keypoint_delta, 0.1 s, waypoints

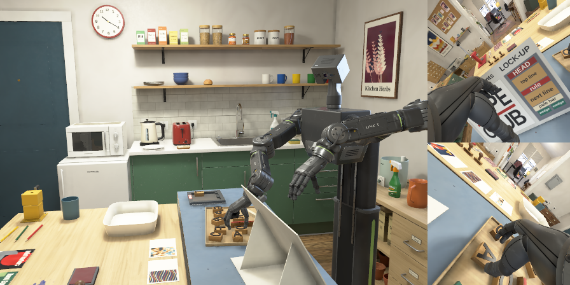R 82 550 1314, 0 100 0, -100 0 -4, 48, tips 12 9 105, 20 70 106, 5 70 105, -8 34 56, -18 33 50. L 275 339 1060, 0 100 0, 92 0 39, 81, tips 13 10 103, 18 -89 104, 3 -90 105, -11 -90 102, -24 -88 86. Base. Camera 610, 0 16 99, 100 1 0

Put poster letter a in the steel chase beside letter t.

R500534501497500500506501498t500500500i500501500m500499500r500500499l501500499 L500500500500500500500500499 B500500500
